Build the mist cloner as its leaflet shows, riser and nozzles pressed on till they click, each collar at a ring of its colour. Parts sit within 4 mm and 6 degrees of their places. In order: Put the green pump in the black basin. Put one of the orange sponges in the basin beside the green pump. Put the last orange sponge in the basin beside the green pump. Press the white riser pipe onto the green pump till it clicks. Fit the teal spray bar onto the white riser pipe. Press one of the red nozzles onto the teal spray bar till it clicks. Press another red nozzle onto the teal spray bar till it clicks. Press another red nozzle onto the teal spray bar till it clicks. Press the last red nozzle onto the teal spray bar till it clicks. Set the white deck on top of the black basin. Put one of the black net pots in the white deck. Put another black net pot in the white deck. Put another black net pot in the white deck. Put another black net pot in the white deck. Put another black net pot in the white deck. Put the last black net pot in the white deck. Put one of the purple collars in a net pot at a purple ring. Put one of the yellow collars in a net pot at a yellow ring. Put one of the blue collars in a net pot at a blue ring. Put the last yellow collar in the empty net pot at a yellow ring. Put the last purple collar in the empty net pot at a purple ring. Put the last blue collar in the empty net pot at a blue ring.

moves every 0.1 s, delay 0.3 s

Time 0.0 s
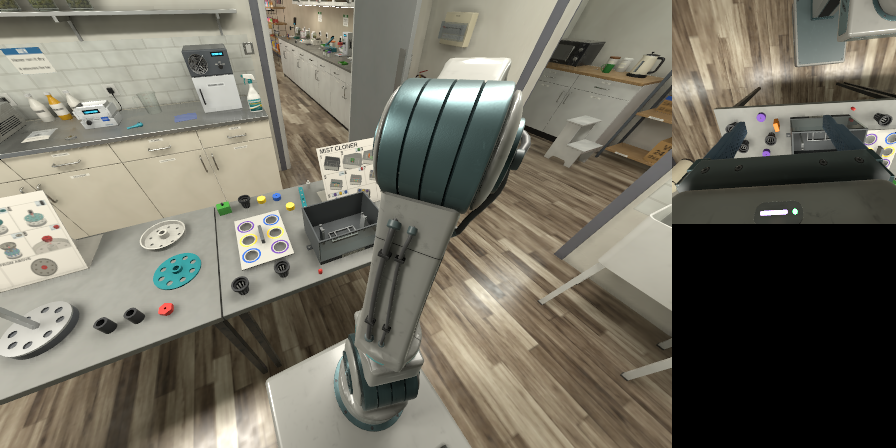C545 R566594369500600500410500457110e520523295

hold
B505500499
B517500498
B533500496
B546500495
B554500494
B556500493
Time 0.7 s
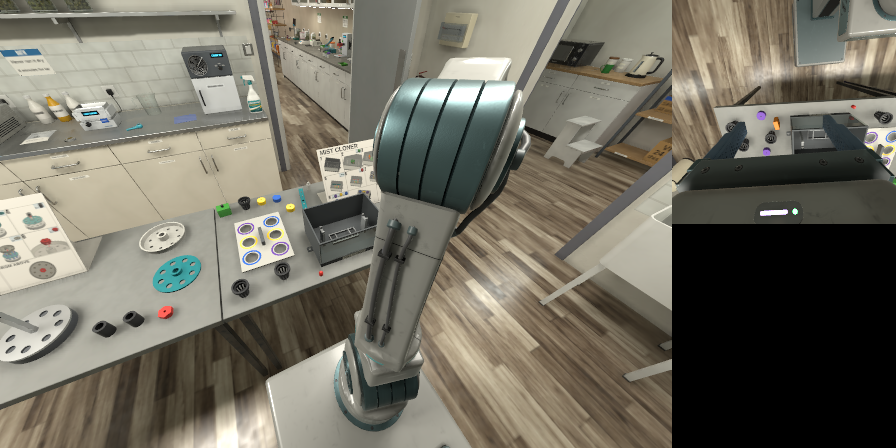C545 R566594369500600501410500457110e519523296

B552500493
B542500494
B527500496
hold
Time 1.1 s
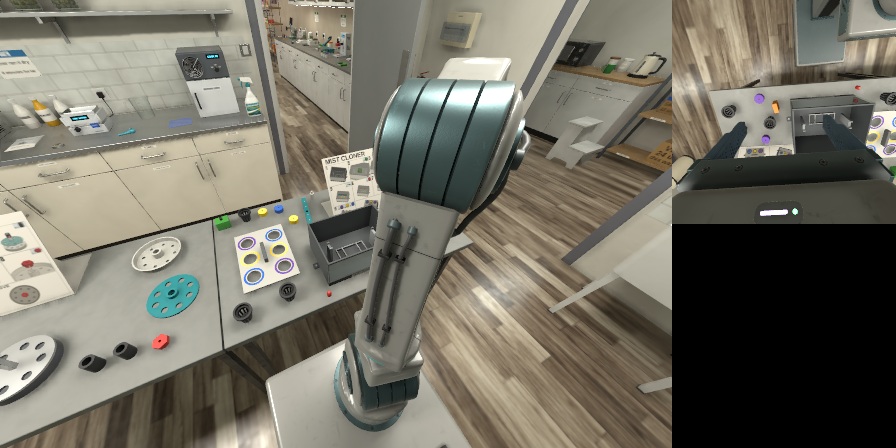C545 R566594369500600500410500457110e520523295

hold
hold
hold
hold
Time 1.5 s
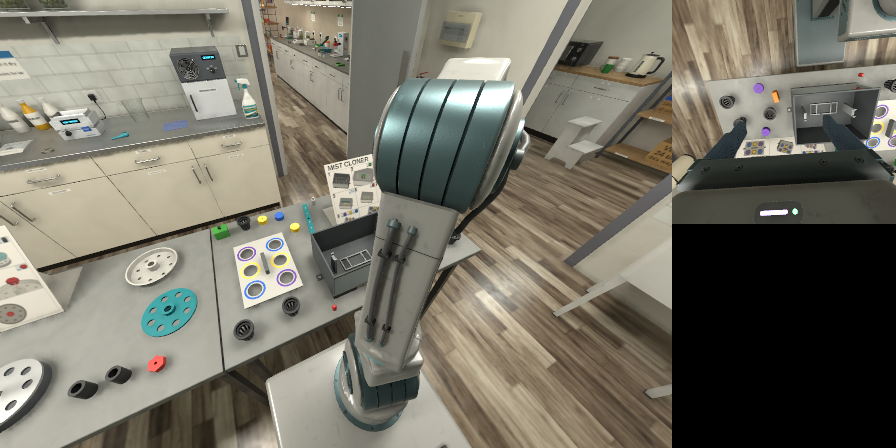C545 R566594369500600500410500457110e519523295

hold
hold
R500502500
R500507500e500507500
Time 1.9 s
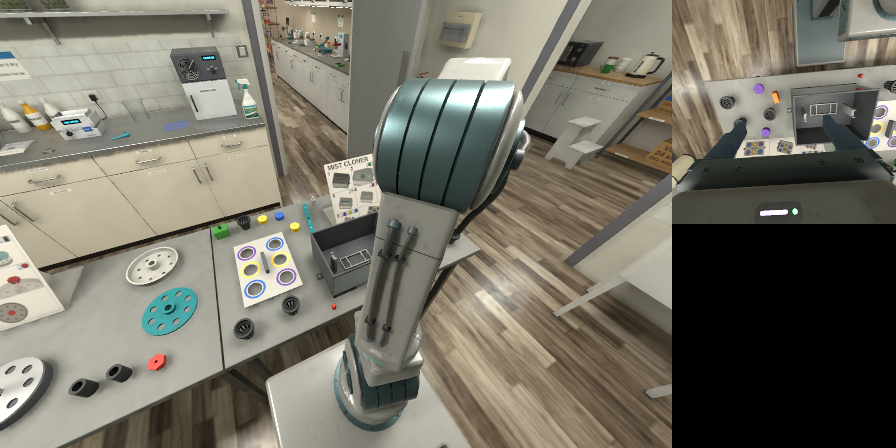C545 R566594369500600500410500457110e519523295

R500514500e500515500
R500520500e500521500
R500524500e500522500
R500526500e500522501
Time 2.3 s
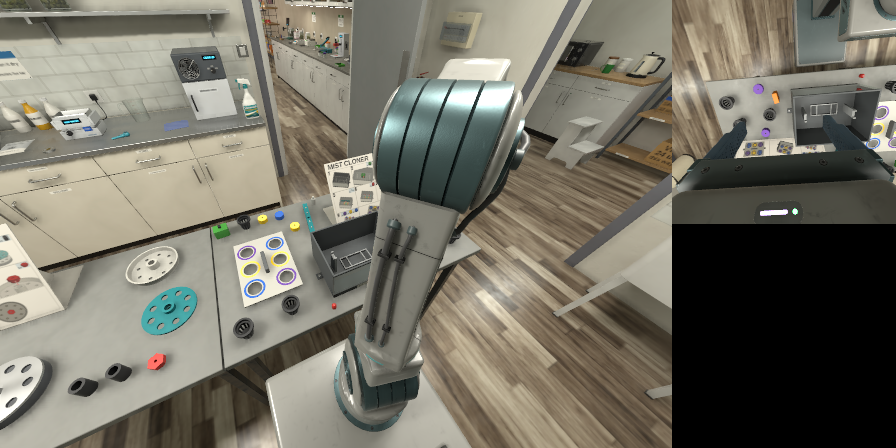C545 R566594369500600500410500457110e519523295

R500525500e500521501
R500521500e500521500
R500521500e500521500
R500521500e500521500
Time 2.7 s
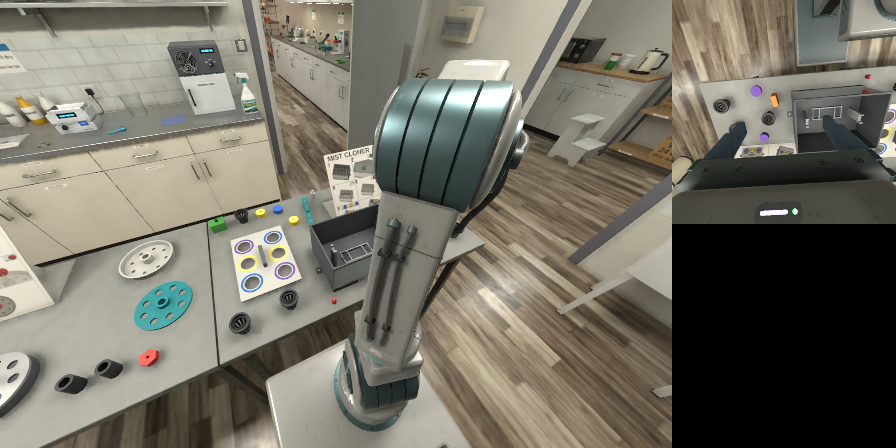C545 R566596369500600500410500457110e519523296

R500521500e500521500
R500520500e500521500
R500519500e500521500
R500519500e500521500
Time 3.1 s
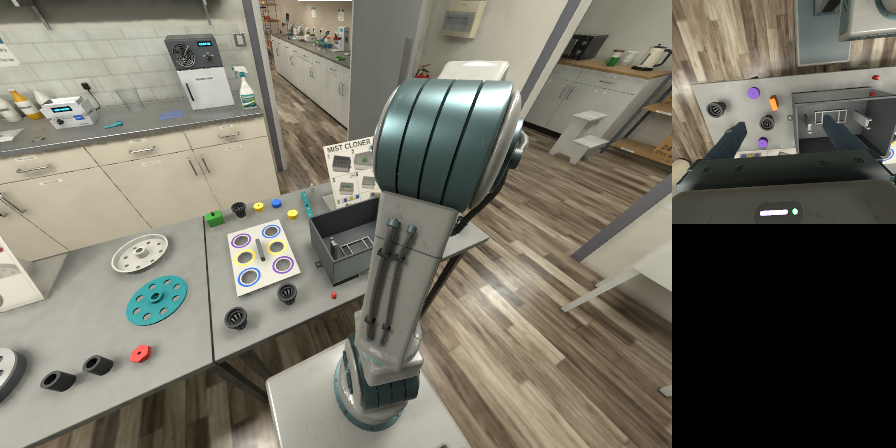C545 R566596369500600500410500457110e519522296

R500520500e500521500
R500519500e500521499
R500513500e501519499
R500506500e500511499
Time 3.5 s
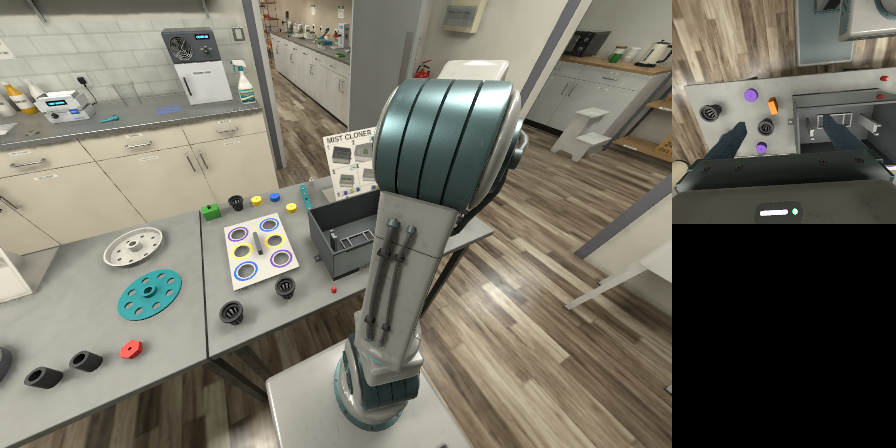C545 R566596369500600500410500457110e519523296

hold
hold
hold
hold
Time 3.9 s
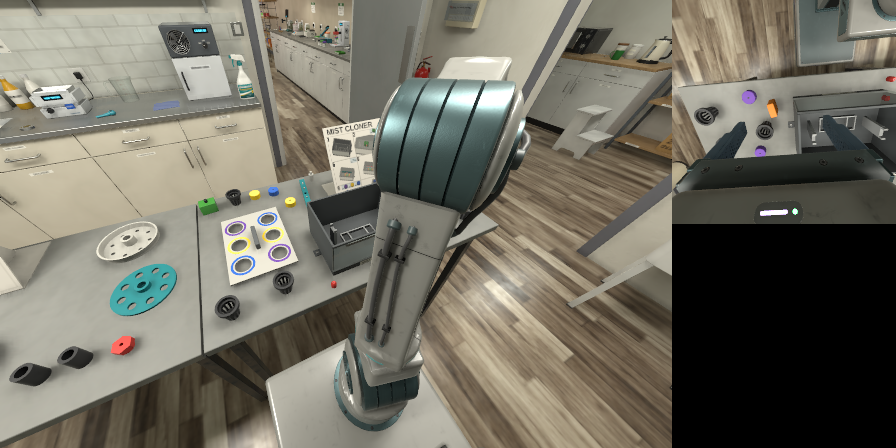C545 R566594369500600500410500457110e519523295

R494495500
R485490501501500500466
R470490502502500501500
R458495503502499501500
R450500503502499501500
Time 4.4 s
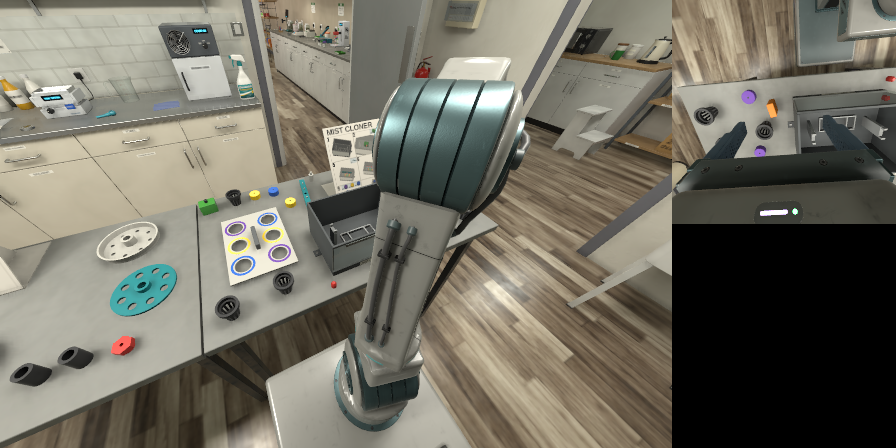C545 R564593369500600500410500457110e519522293

R446504504502500501500
R444505504503500502500
R443506504503499502500
R444506504503499502500
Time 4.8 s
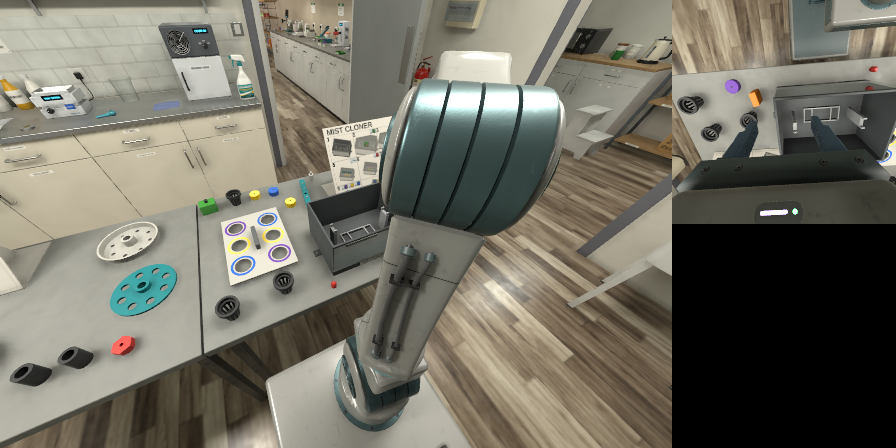C545 R549591370499600503410500456076e519521286

R444506505504499502500
R445506506504499502500
R445506505504499502500
R444507507504500503500
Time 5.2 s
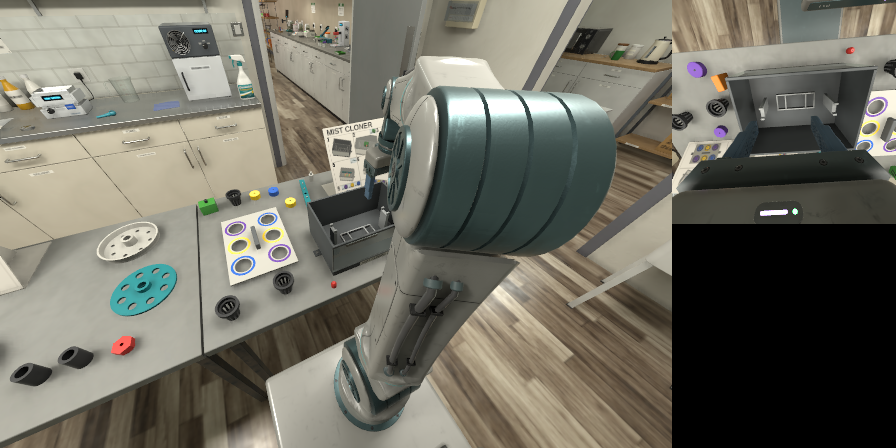C545 R525593372497600507410500456076e519521281

R444507508504500503500
R445508509504499502500
R445508510504499502500
R445508511504499503500
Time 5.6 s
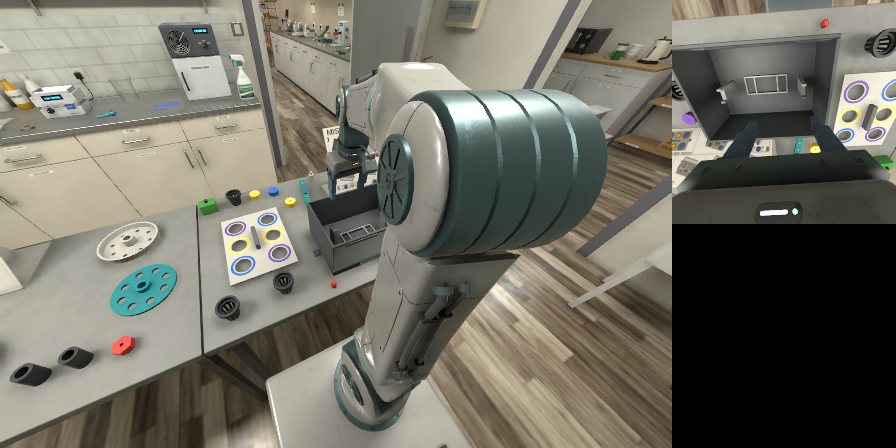C545 R501596374494599513411500455076e518521281

R445508511504499503500
R445509511504499503500
R445509512504499502500
R446510514504499502500
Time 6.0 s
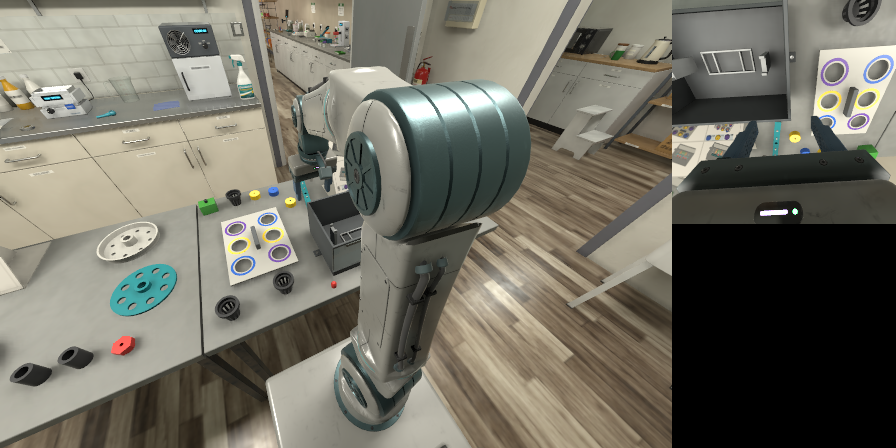C545 R478599379491598518411500454076e512522287

R446510515504499503500
R447510515504499503500
R447510516505499502500
R447511517504499502500
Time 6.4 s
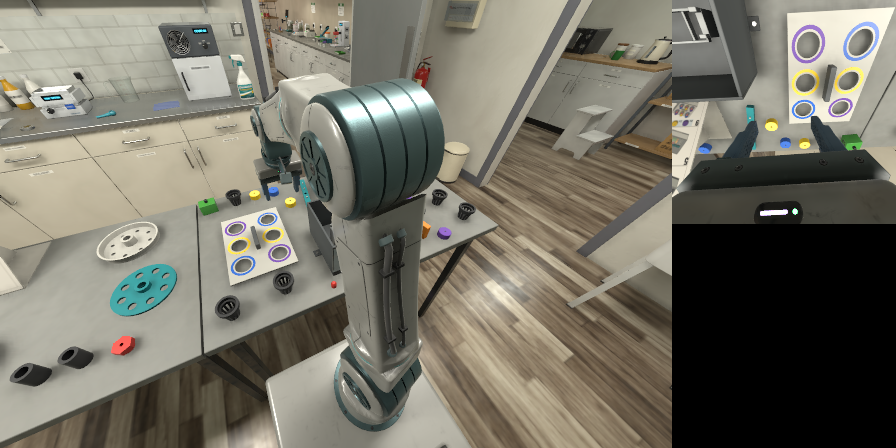C545 R454603384488596523412500453076e502524295

R447512518504499503500
R449512519504499503500
R449512519504500502500
R449512520504500502500
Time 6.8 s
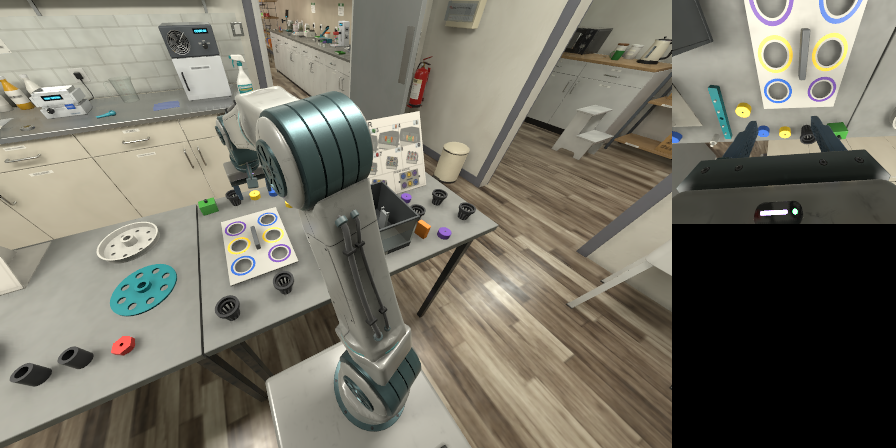C545 R428608391484594529412500452076e487531307

R449512520504499502500
R449512521504499502500
R449512520503499502500
R452514519503499502500
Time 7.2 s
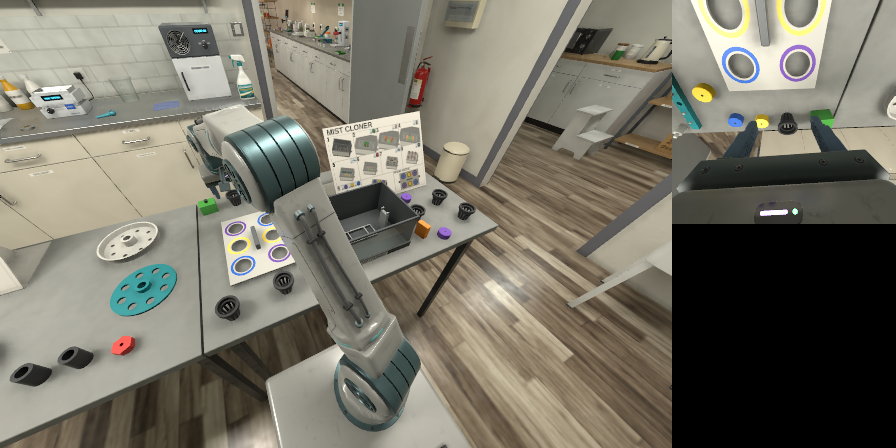C545 R409613398482593533412500452076e476539314

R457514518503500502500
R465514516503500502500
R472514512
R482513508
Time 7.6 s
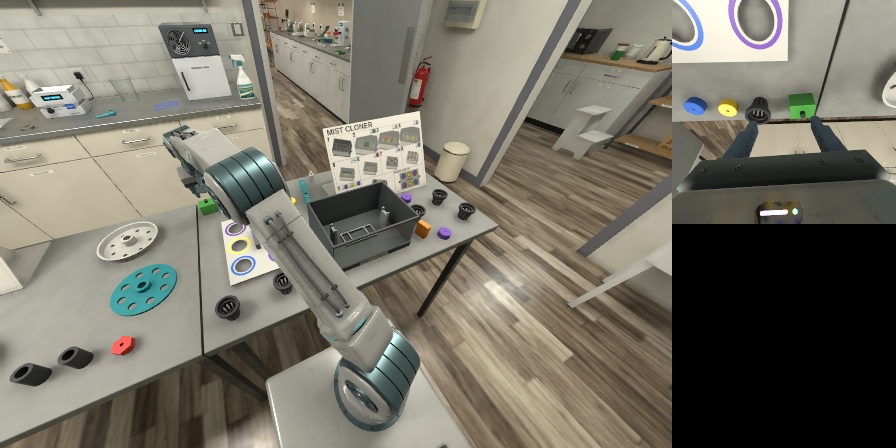C545 R386619407479590537413500451076e458559324

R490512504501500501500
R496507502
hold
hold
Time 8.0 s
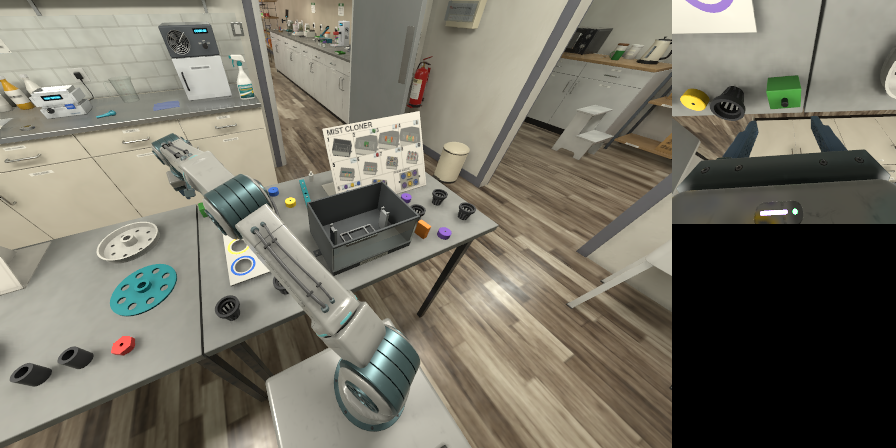C545 R376624411478590539413500451076e453569328

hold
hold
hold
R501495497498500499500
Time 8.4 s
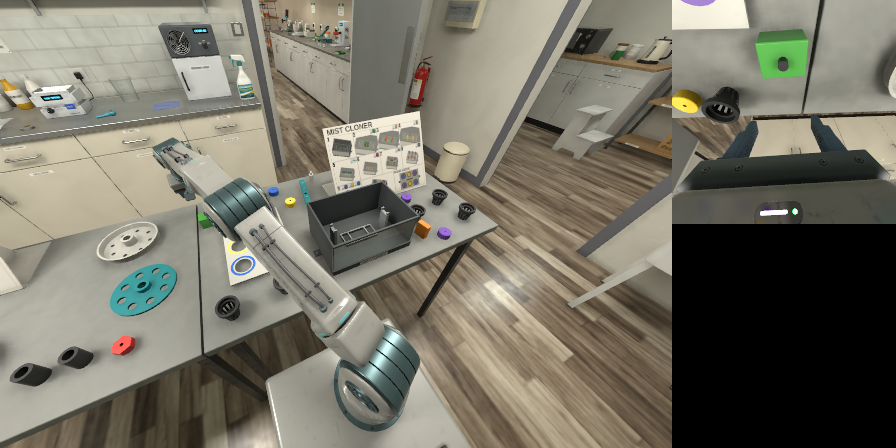C545 R374626412478589540413500451076e452570329

R502490494496500498500
R507488486493501496500
R511491477490501494500
R513496470488501493500
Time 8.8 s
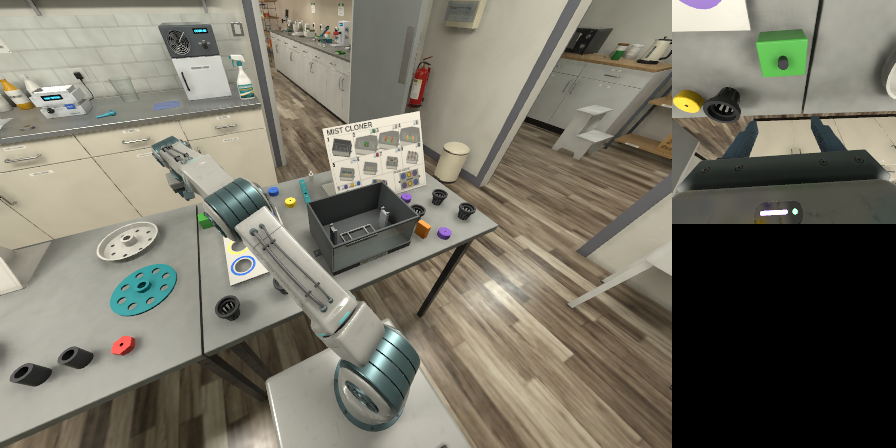C545 R375625411478590538413500451076e452570329

R514502470487502493500
R512508475488502494500
R509511481491501495500
R506511489494500496500
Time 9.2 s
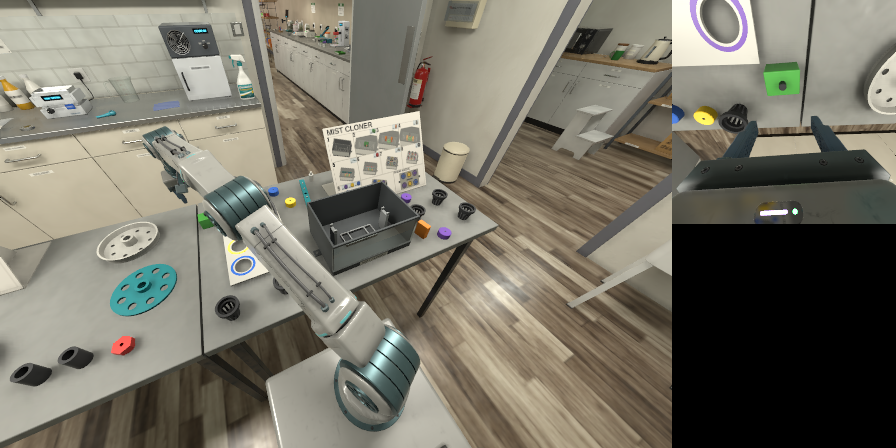C545 R380622400488597522412500452076e453569328

R503508495496500498500
R501505499
R501502500
hold
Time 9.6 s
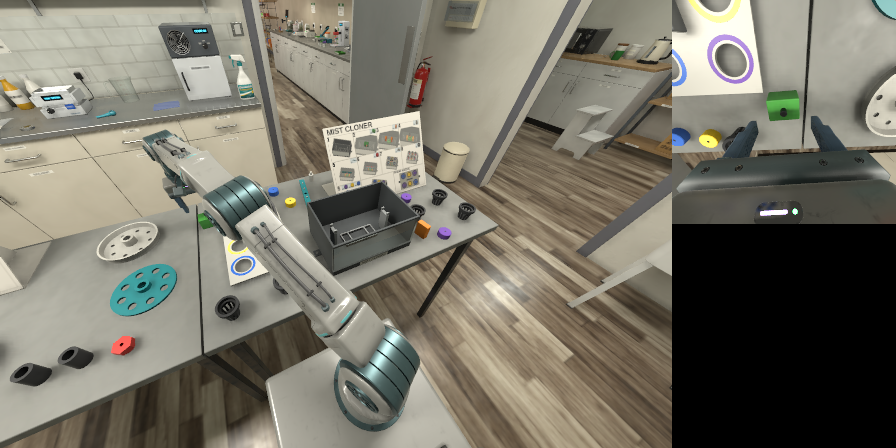C545 R382626394493599513412500453076e452569329

hold
R500506500
R500512500
R499519500
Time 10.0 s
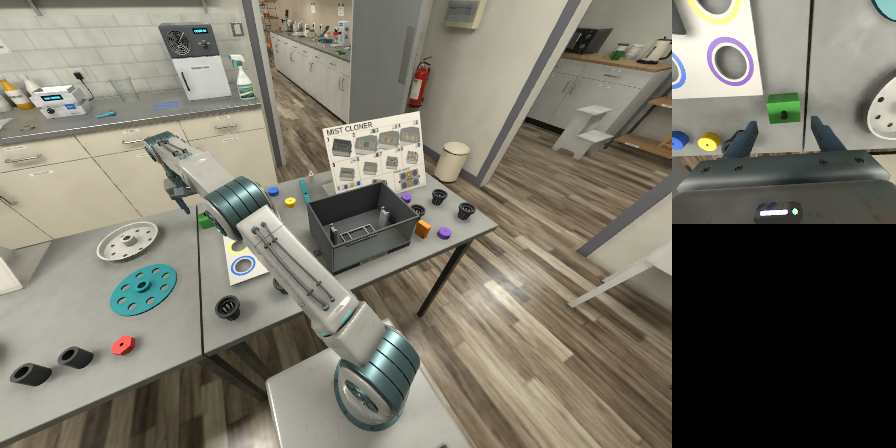C545 R383627394493599512412500453076e452569329

R500522500
R499521499
R500517500
R500512500
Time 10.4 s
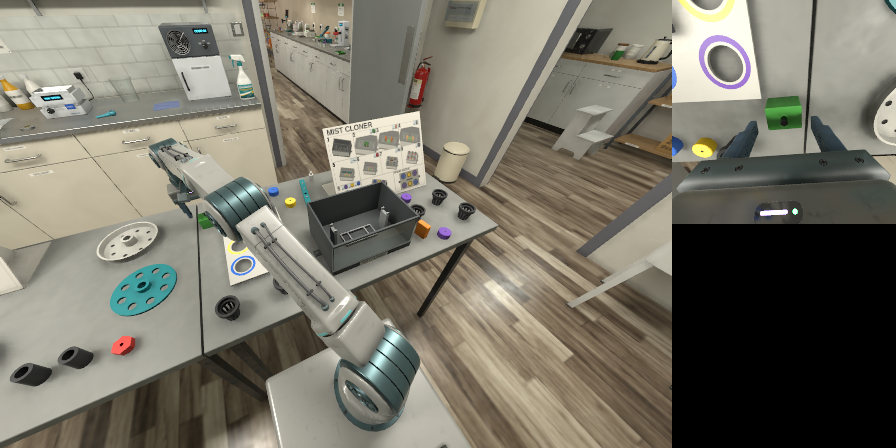C545 R382634394493599512412500453076e452570329

R500508500
hold
R500501500
hold
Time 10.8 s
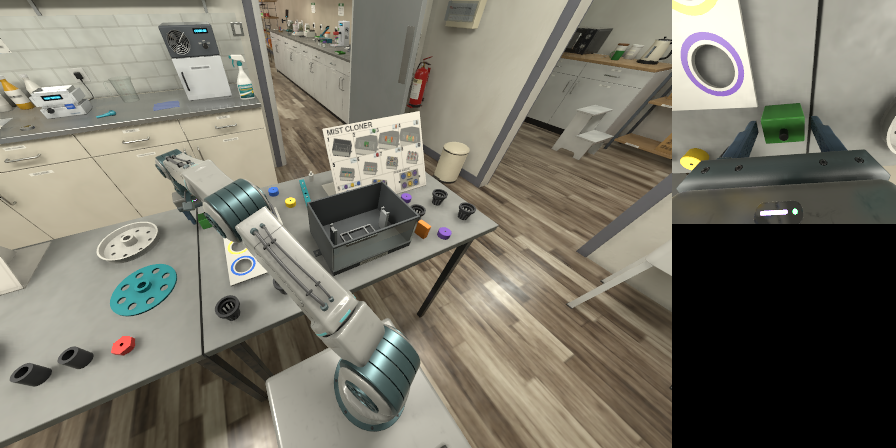C545 R382640394493599512412500453076e451571329

R500500500500500500468
hold
hold
hold
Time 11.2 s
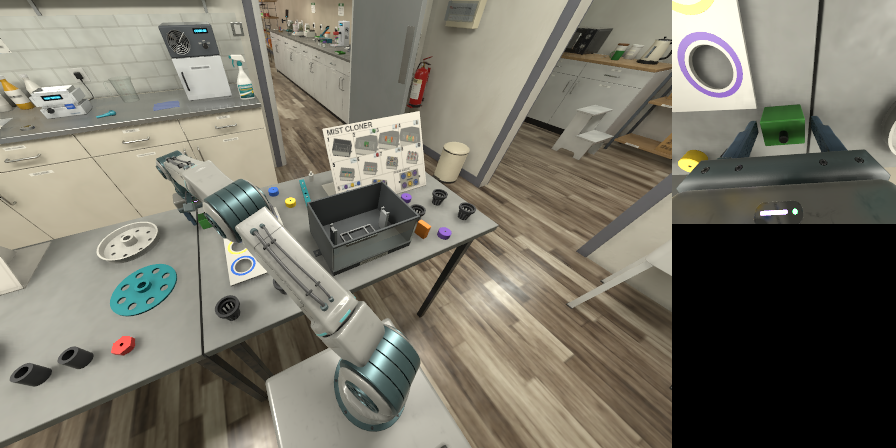C545 R382640394493599512412500453058e451571329

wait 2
R500491500
R500482500
R501468500
R502458500
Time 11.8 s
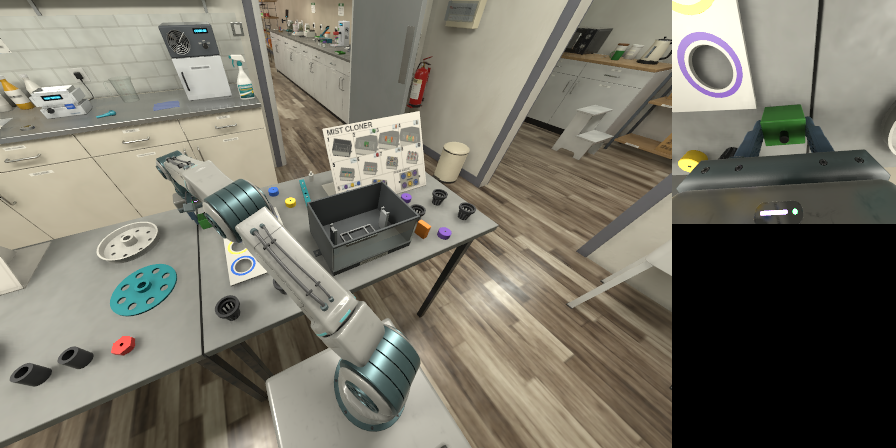C545 R382639394493599512412500453055e452571329

R508452499
R517453498
R529458497500501500500
R539465496
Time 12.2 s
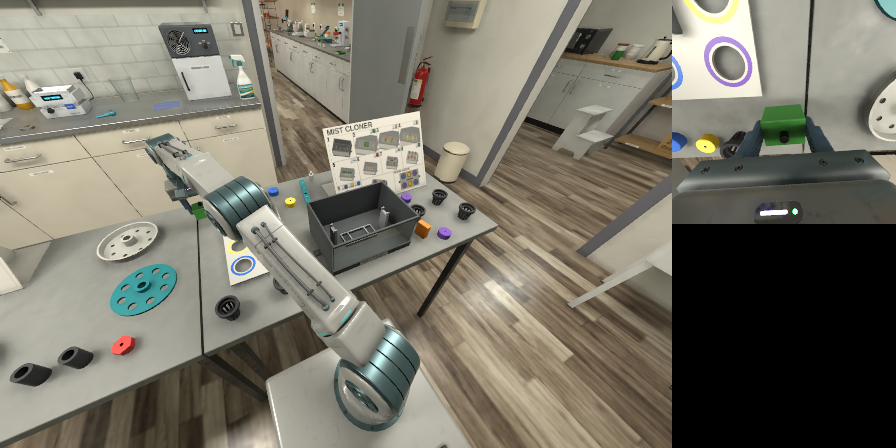C545 R383623394493599512412500453055e453568328

R546472494
R549478493e532459479
R551484493
R551488493
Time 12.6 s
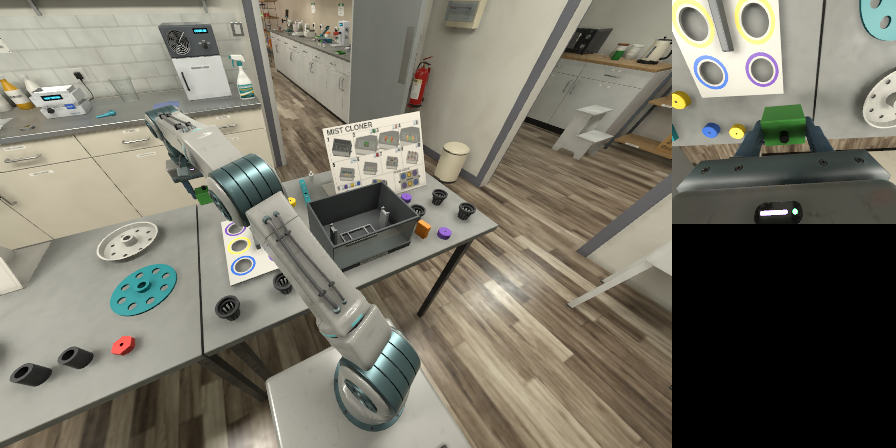C545 R396609393493599513411500454055e461556325

R553491493500501499500
R553493493
R552494492
R552495493
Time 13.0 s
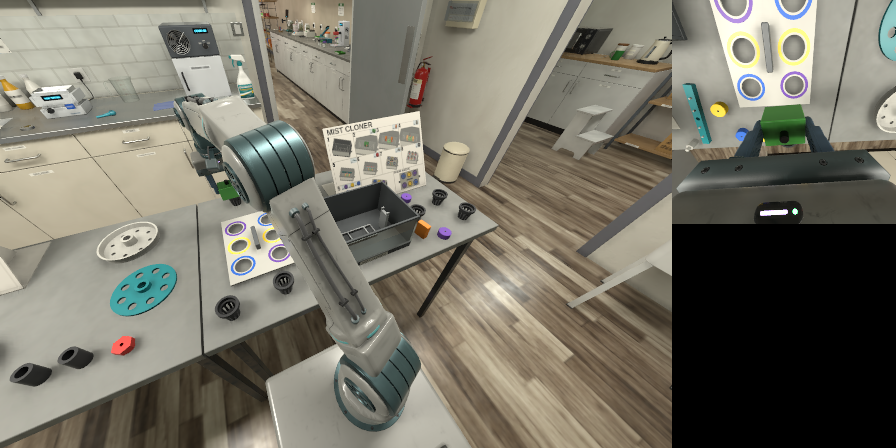C545 R417603390493599513411500454055e475540316

R553495493
R553495493500501500500
R552495493
R552496493
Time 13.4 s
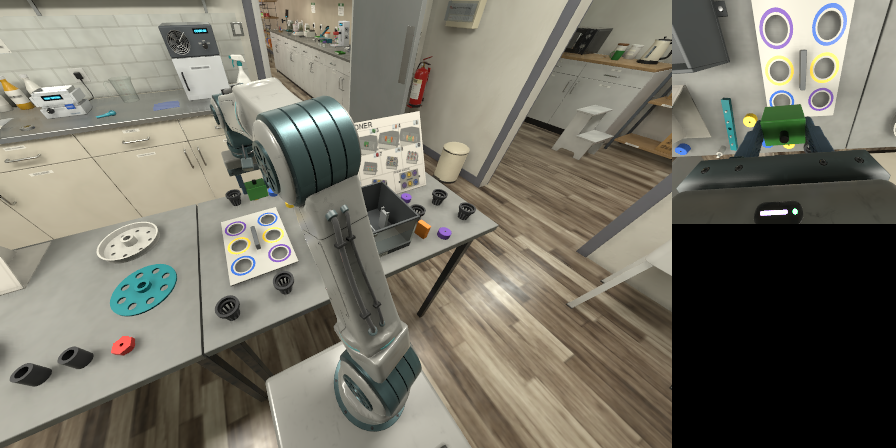C545 R440601387494599513411500455055e489530307

R553496493499501499500
R553496493
R553497493
R553499493
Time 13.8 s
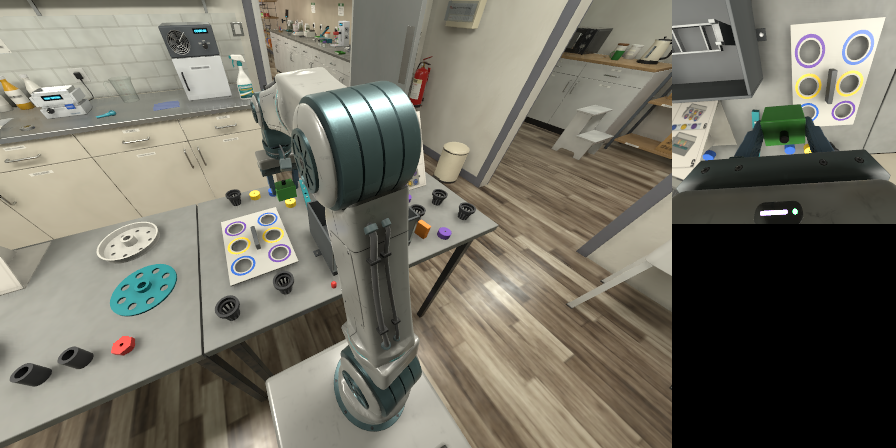C545 R462600384493599513410500455055e501525299

R553501493500501500500
R553504493
R552509493
R550515493
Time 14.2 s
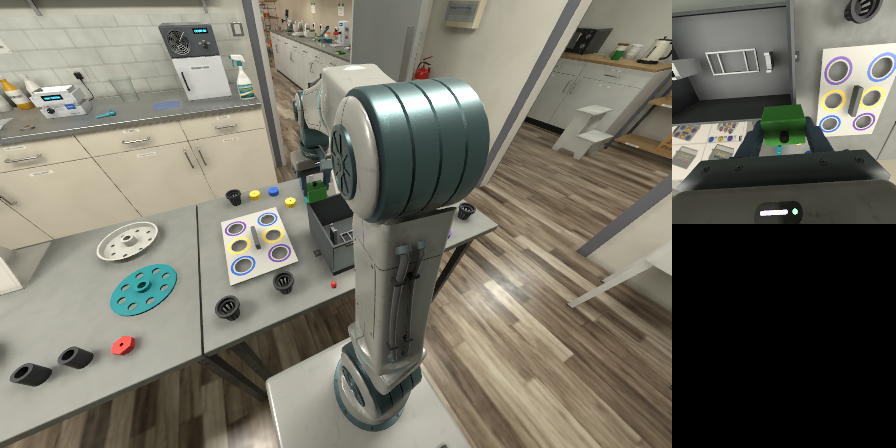C545 R487599381494599513410500456055e512522290

R545524494
R537532495
R524539497
R512541498
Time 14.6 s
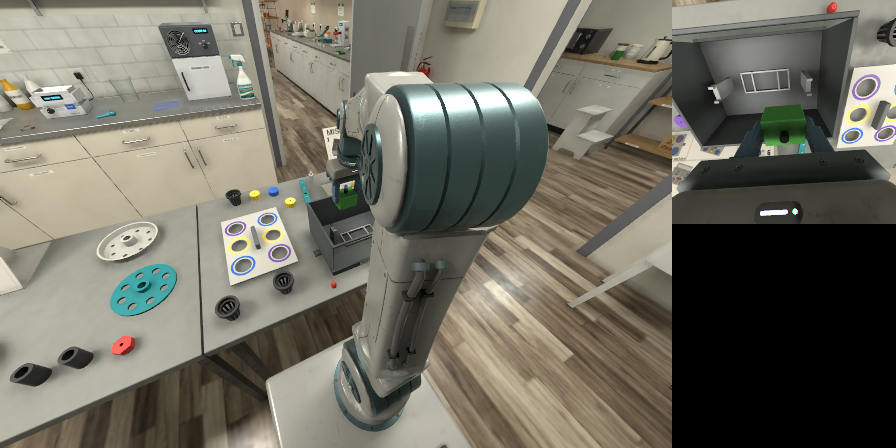C545 R506604378494599513410500457055e515521286

R504537499
R501530500
R500521500
R500514500
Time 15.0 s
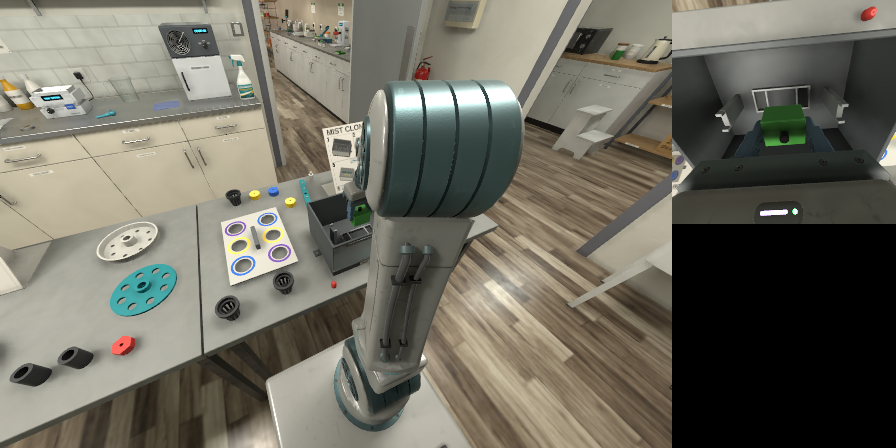C545 R515621377494599513410500457055e515522290

R500507500
R501502500500501500500
hold
hold
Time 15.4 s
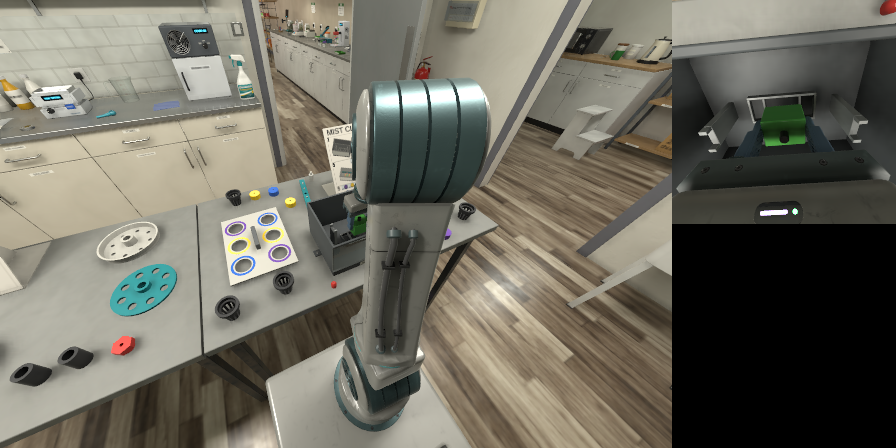C545 R515630377494599513410500457055e513523296

R500500500
R500502499
R501504499
R502504499501500500500
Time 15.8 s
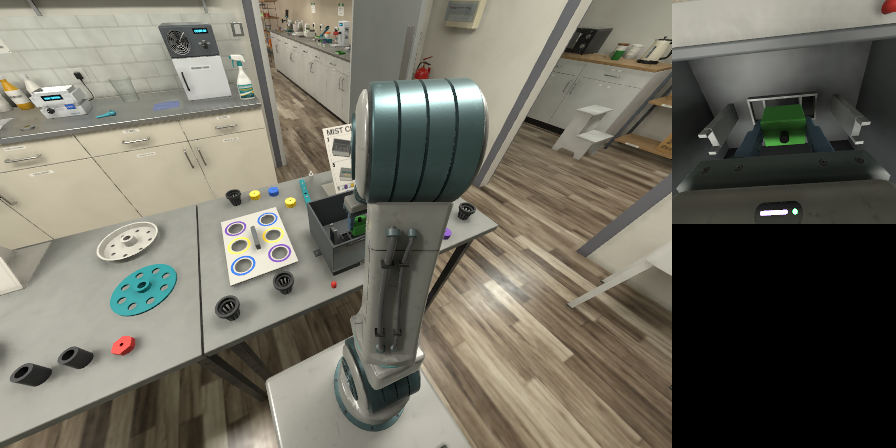C545 R516630377494599513409500458055e513523296

R502505500
R501505500
R501505500
R500505499
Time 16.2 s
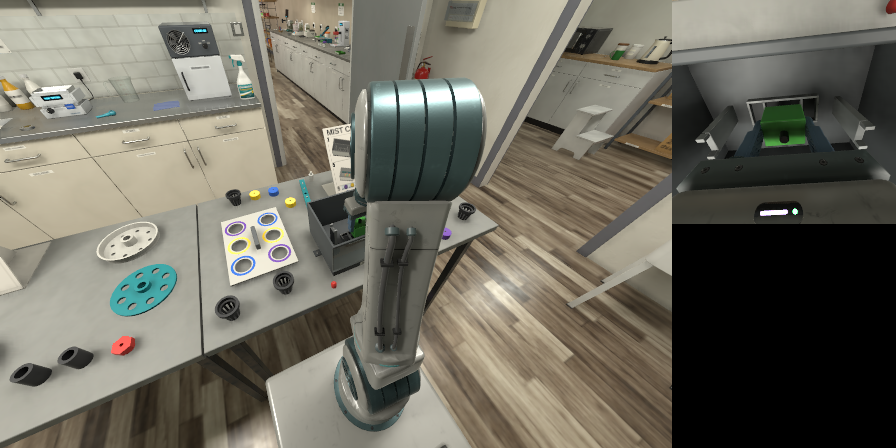C545 R516631377494599514409501458055e513523296

R500505499
R499506500
R500506500
R500505500
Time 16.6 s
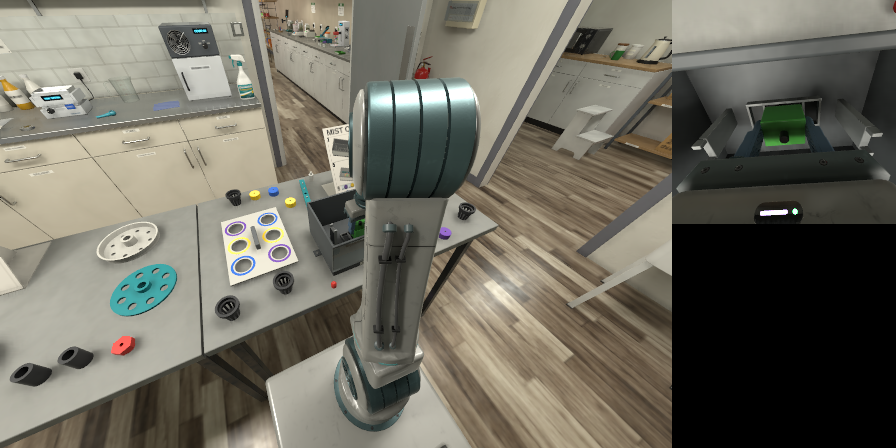C545 R516634377494599514409501458055e513524298

R500504500
R500503500
R500502500
hold
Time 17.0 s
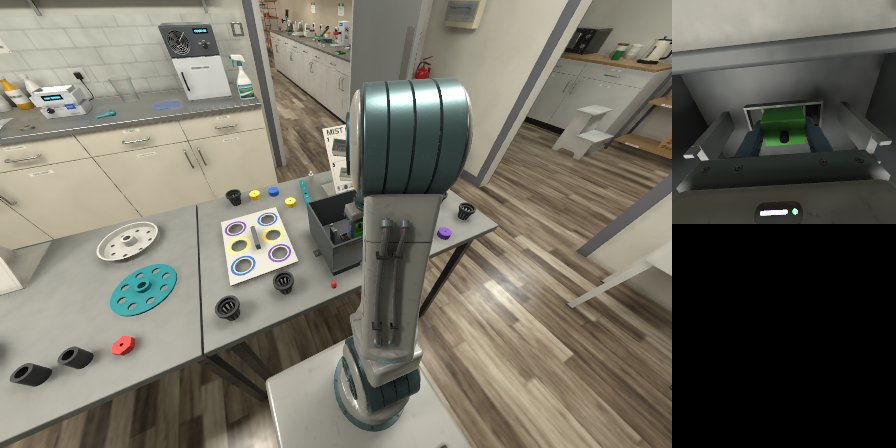C545 R516636377494599514409501458055e512524299

hold
R500500500500500500514
R500500500500500500510
hold
hold
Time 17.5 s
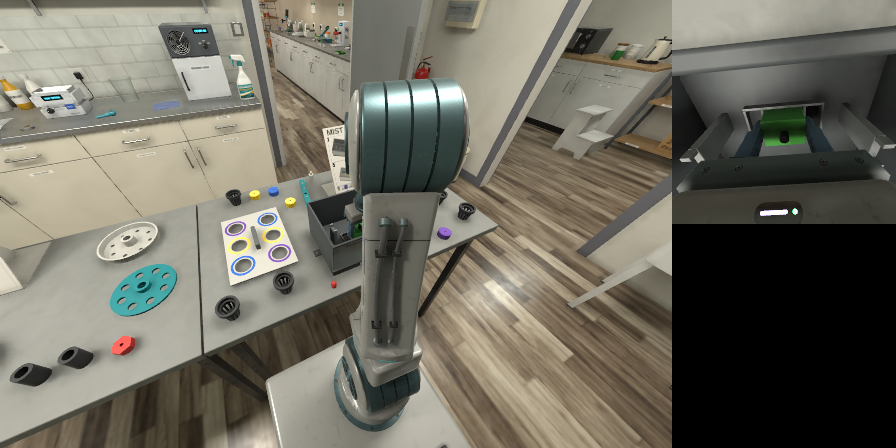C545 R516637377494599514409501458055e512524300

R500498500
R500492500
R500483500
R501472500500503500500
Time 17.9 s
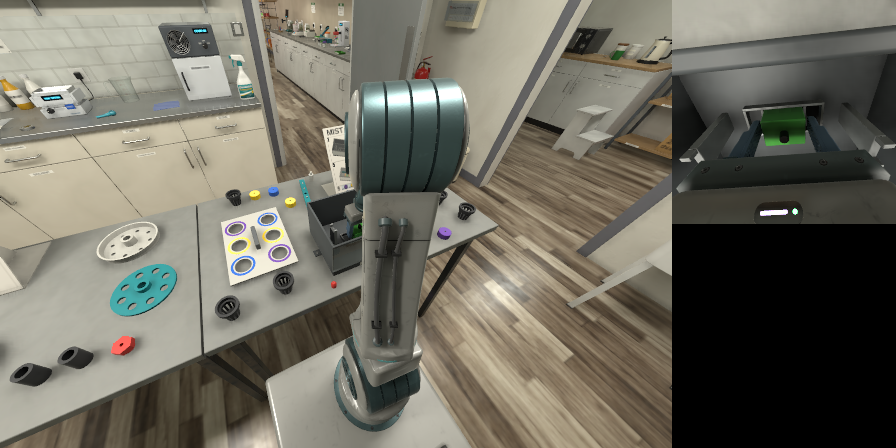C545 R516637377494599514409501458065e512524300

R504463500499507500497
R512458501498515499507
R523458502498523499500
R533465503497528500500
